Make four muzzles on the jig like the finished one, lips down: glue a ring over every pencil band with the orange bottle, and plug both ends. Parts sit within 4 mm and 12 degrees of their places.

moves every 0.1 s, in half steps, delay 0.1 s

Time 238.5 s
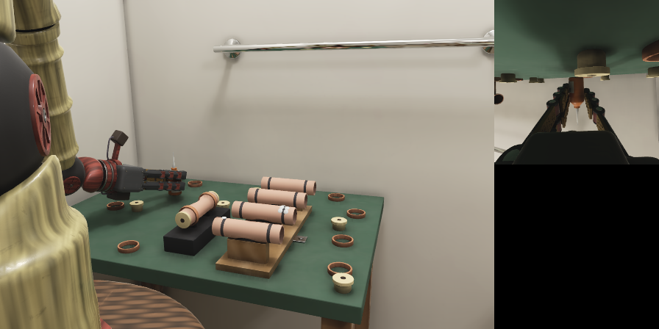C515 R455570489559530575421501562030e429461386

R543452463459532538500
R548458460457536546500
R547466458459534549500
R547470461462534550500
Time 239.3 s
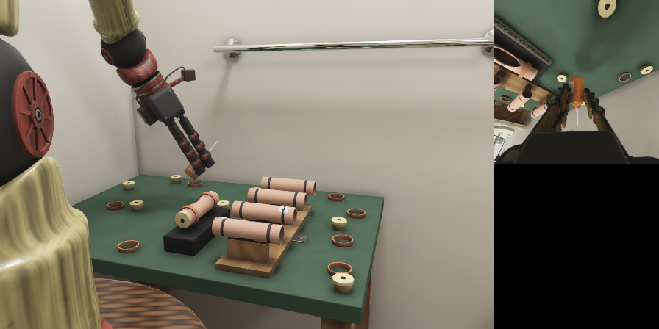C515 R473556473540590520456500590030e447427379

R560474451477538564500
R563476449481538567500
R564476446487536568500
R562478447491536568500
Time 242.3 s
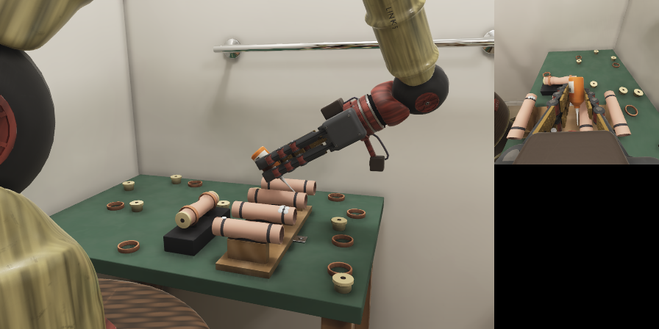C515 R510550440420550532537500593030e511440369

R501508509
R503504512
R504498511
R504492511
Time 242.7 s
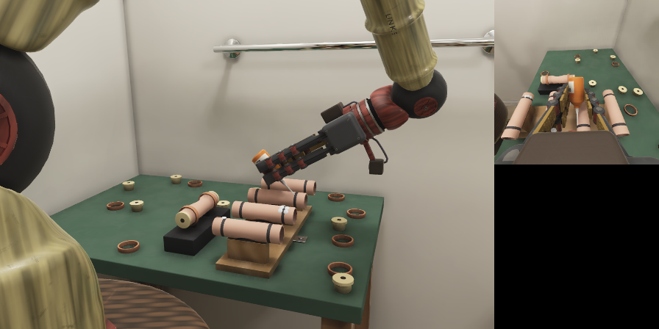C515 R511552442420550532537500593030e512442370

R504490511
R505494513
R504500514
R504504514
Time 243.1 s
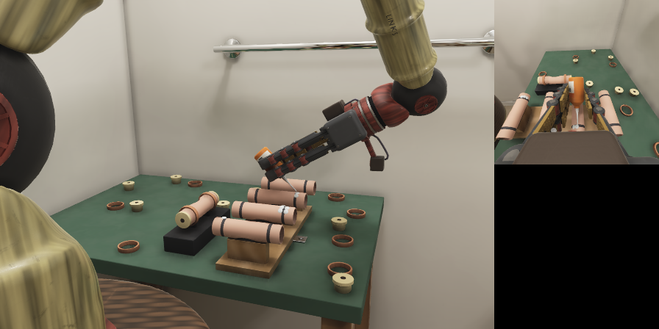C515 R512552444420550532537500593030e512443372

R506500518
R511496526
R517494545
R522496561
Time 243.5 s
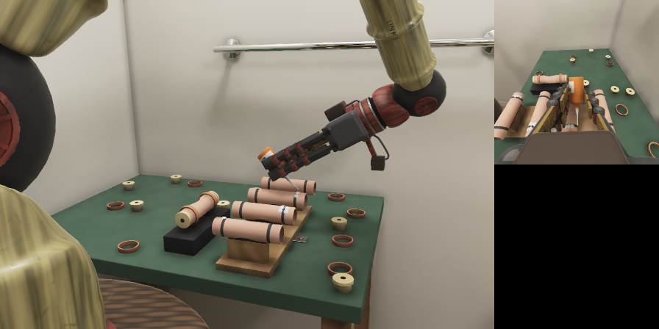C515 R514552449420550532537500593030e513446374

R521498555
R515498538
R508492521
R504488514
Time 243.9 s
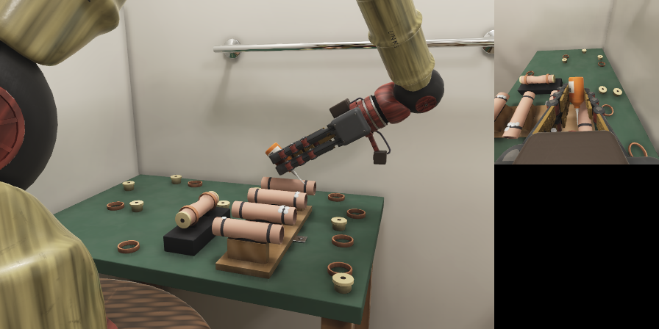C515 R518553460419550531536500593030e515452380

R503492512
R505496513
R505500513
R505502513
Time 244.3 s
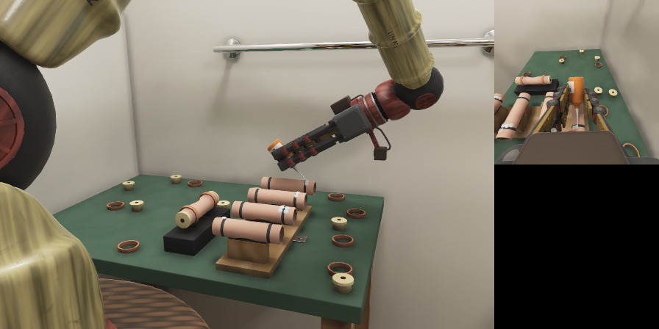C515 R519552463420550532537500593030e516454381

R506500518
R509492523
R505480516
R500472504
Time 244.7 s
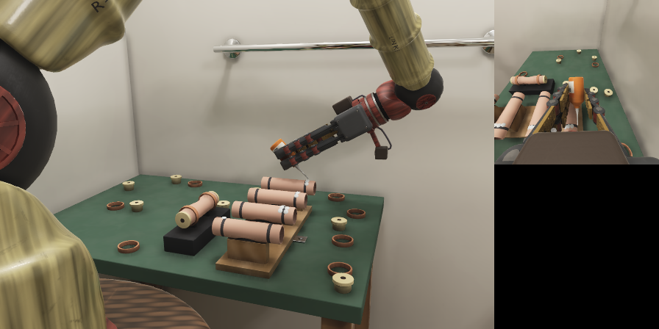C515 R521552467420550532537500593030e517456383

R498474497
hold
hold
hold
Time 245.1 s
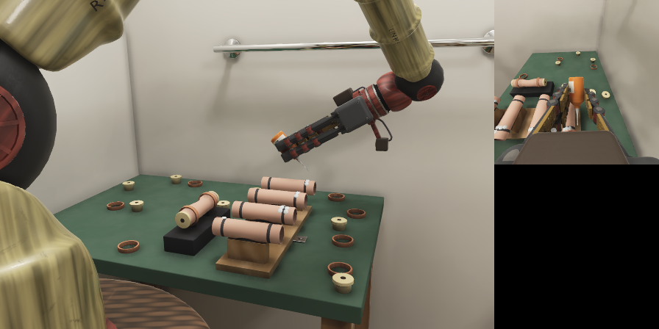C515 R521549468420550532537500593030e516455383

hold
hold
hold
hold
R486494496
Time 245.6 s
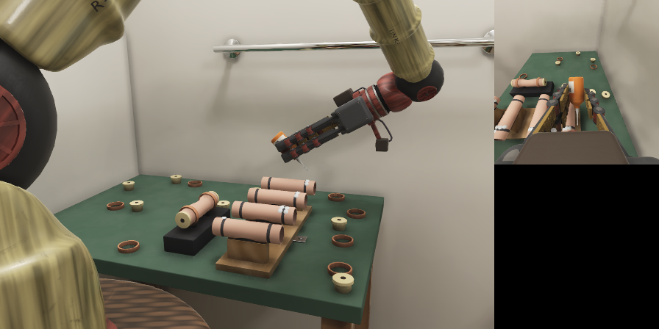C515 R521549468420550532537500593030e516455383

R472492496
R444490491
R421492488
R411498487
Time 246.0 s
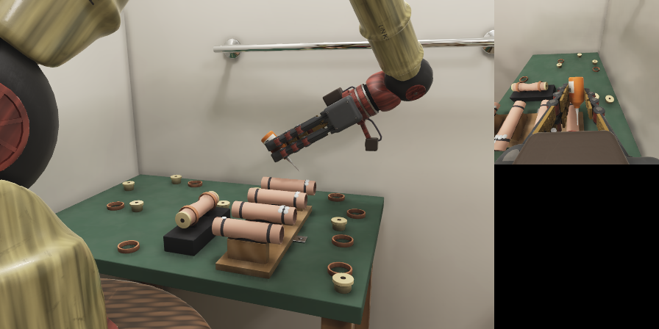C515 R516548467420550532537500593030e513452382

R421504488
R447508492
R474506495
R492502498
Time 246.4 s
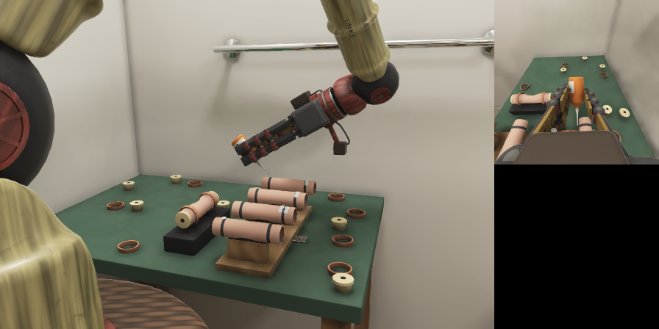C515 R500550465420551532537500593030e506446382

hold
hold
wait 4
R496504500
R494510506
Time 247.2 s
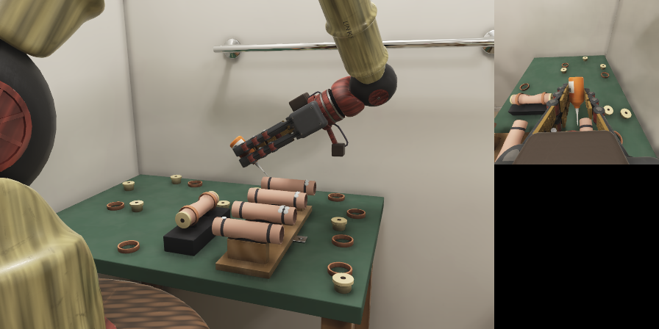C515 R500550465420550532537500593030e505446382

R496512509
R501506513
R504496511
R504490511
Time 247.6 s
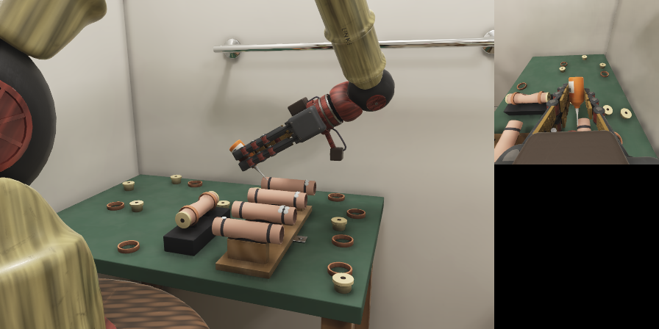C515 R499553467420550532537500593030e506448384

R504490511
R503496512
R504500514
R504502514
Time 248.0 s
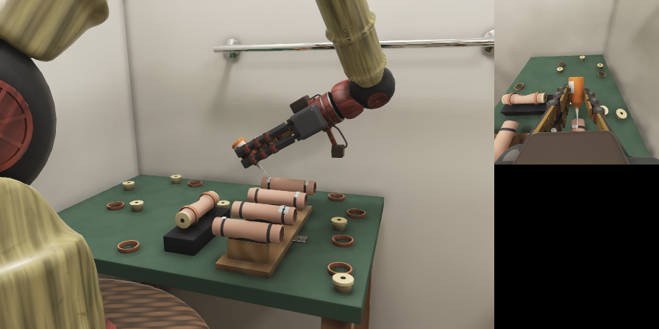C515 R501552470420550532537500593030e506449385

R506500518
R508494521
R507480517
R501470506
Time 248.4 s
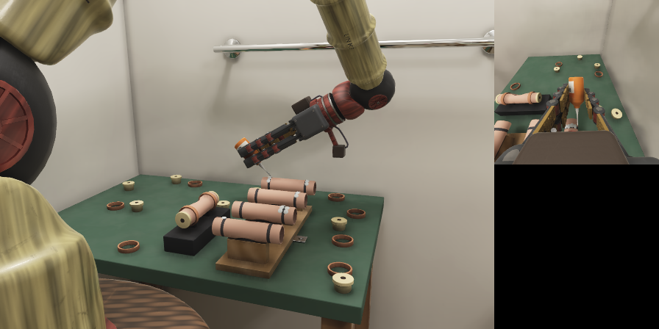C515 R502553474420550532537500593030e507452387

R496474498
hold
hold
hold
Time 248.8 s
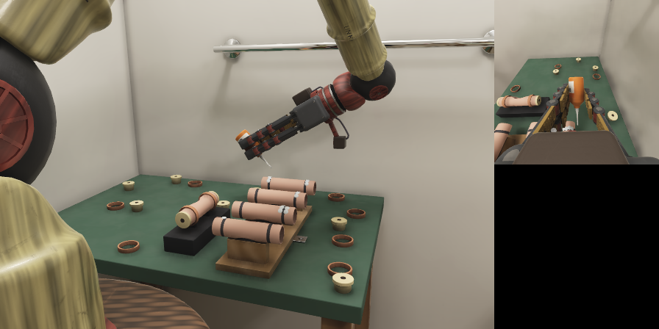C515 R502549475420551532537500593030e506450387

hold
hold
R498488497
R498480497498498497500
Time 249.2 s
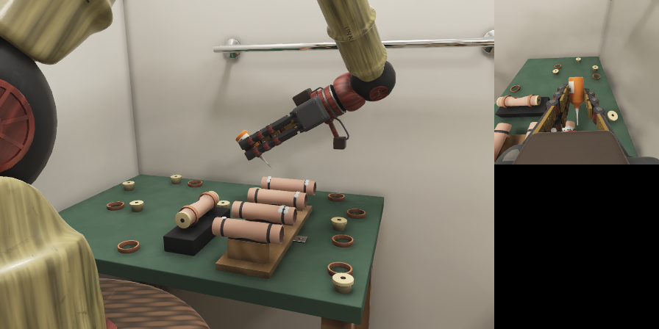C515 R502549475420550532537500593030e506451387

R494470497495492484500
R489464497491484473500
R484464496487474459500
R483468494487468445500
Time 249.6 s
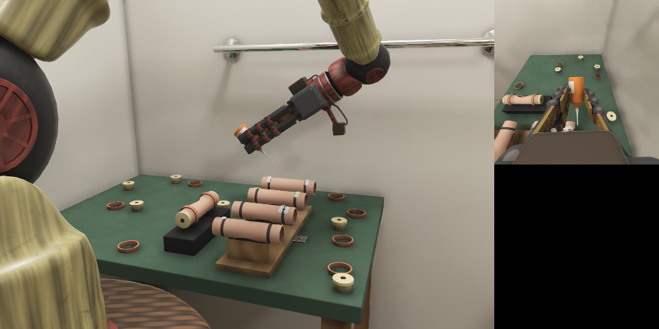C515 R502545475423559526532500595030e502446386

R481474495488464435500
R479478496490462432500
R479490503496462430500
R482500513501462430500
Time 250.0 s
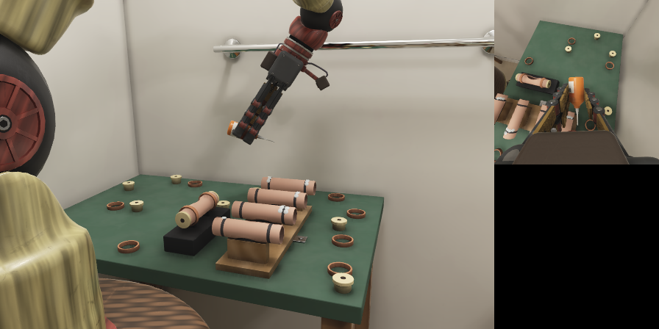C515 R498540474451587504507500600030e488435386

R484512523504464428500
R482520533509464428500
R482530541513464432500
R482532545519462433500
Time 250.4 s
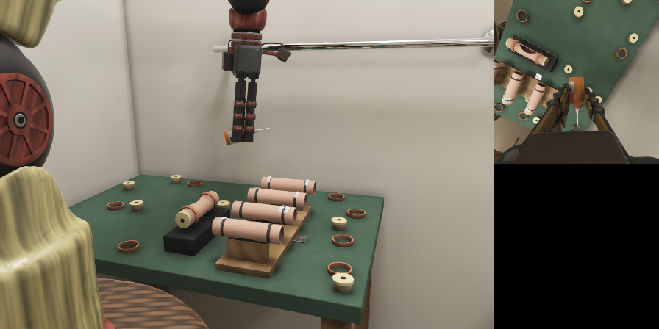C515 R495543479498600500481500598030e471429386

R482536545523464436500
R481536546526464438500
R481536543529464443500
R484536540530466448500
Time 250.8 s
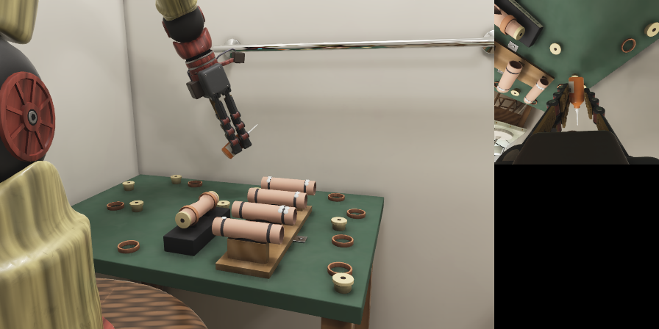C515 R492550488539590519457500590030e457430387

R486534536533468453500
R490536534533468457500
R491536533534470459500
R496538533537470460500
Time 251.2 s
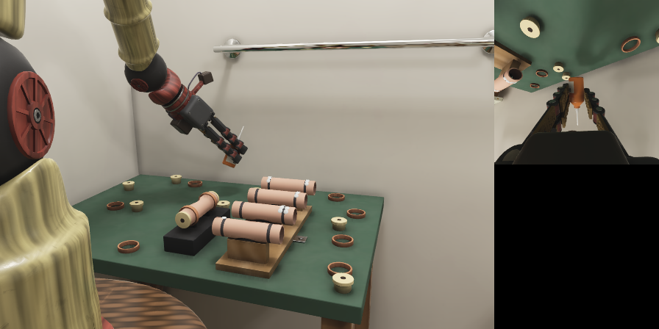C515 R489557496559566547437500578030e450440387

R494542534541470462500
R495548526536474470500
R495550519526480478500
R499544510518486487500
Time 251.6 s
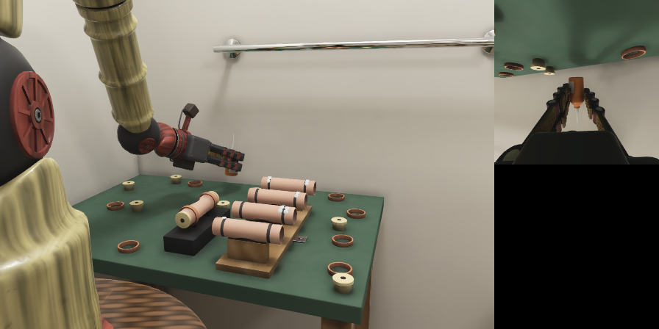C515 R488566503560536571424500564030e448459389

R501536502
R502522496503498498500
R502510496
hold
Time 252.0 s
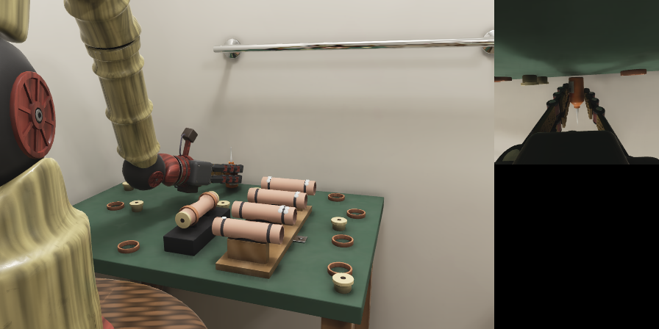C515 R488574505558526577420500560030e449469392

hold
hold
R501498497500500500522
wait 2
R502496499
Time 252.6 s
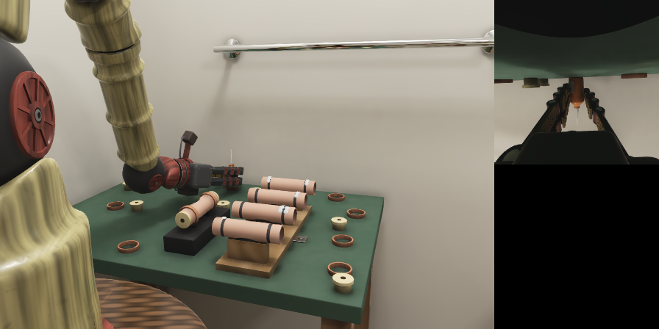C515 R488575505558526577420500560030e449469392

hold
hold
hold
hold
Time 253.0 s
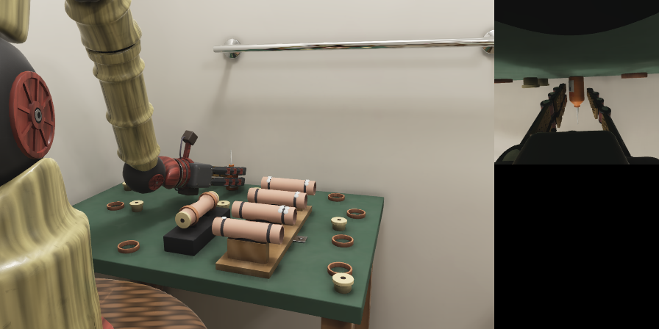C515 R488574505558526577420500560049e449469392

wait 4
R503496498
hold
hold
hold
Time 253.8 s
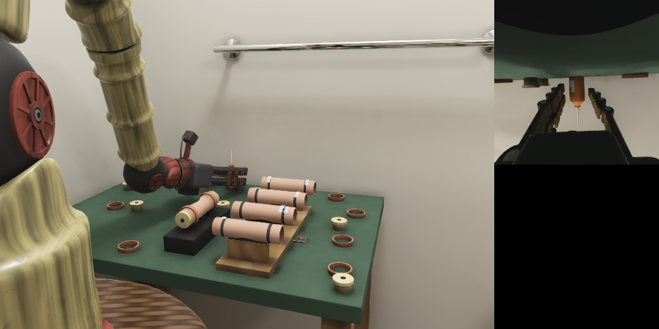C515 R488574505558526577420500560052e449469392

R497494490500500500497
R490490483
R481480467498504504497
R474470455494508506500
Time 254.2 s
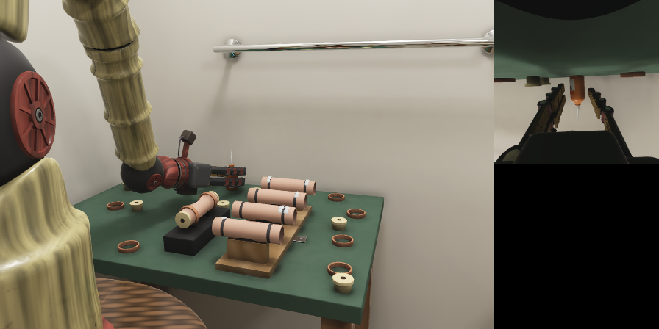C515 R487574503558526577420501560051e449468391

R476456447487520510500
R481450448481532518500
R489448462476544526500
R497458471474554534500
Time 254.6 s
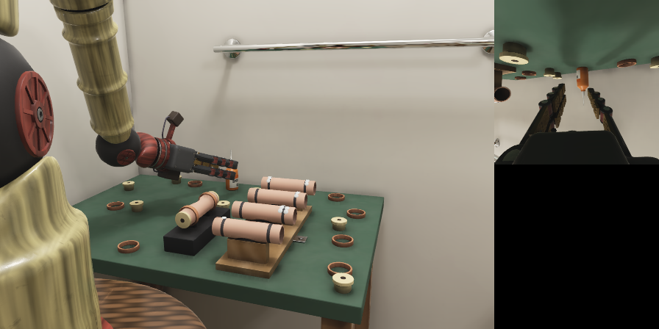C515 R483567494565536567428500569049e444456386

R503470485474560538500
R504478491478562541500
R506482494483562542500
R508482493488564547500
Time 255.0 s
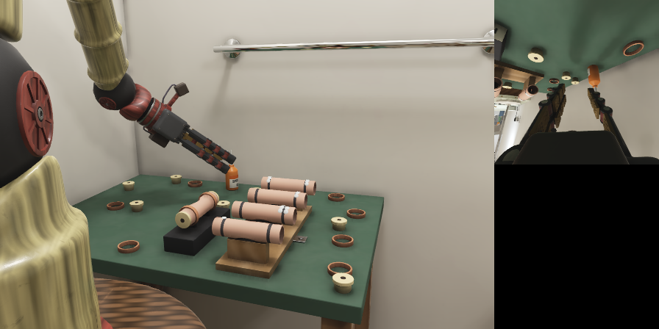C515 R483560490571565527465500594049e442446391

R511482491493564548500
R511482491498564548500
R512484488502564547500
R514484487508564549500
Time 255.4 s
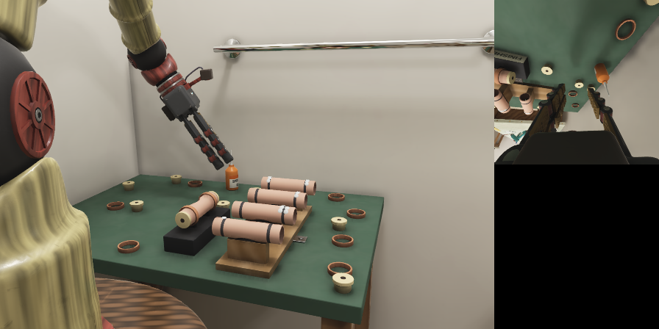C515 R484557489551586496510499600049e448446399

R515484486516564546500
R519484484518566543500
R525490483522566538500
R538500482524568533500
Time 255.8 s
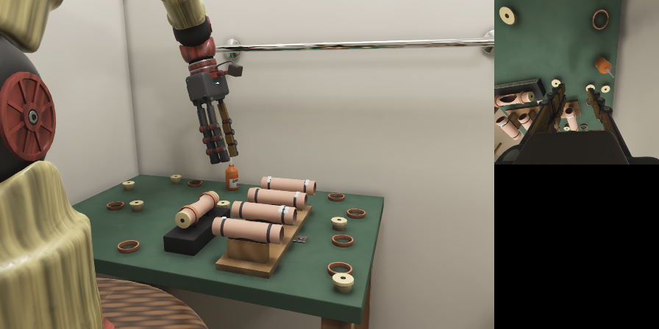C515 R487554486519598489553499585049e460444398

R560514483524572525500
R579524484520574518500
R593536485519574512500
R598540485516574507500
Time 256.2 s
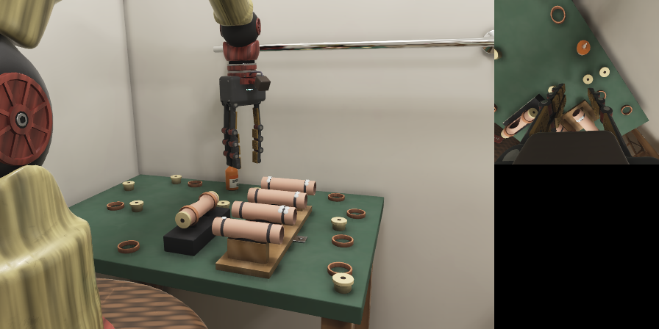C515 R500558483500600500588500548049e472441393

R591538481514572504500
R577536478510566501500
R554532478504552500500
R532528484499536498500
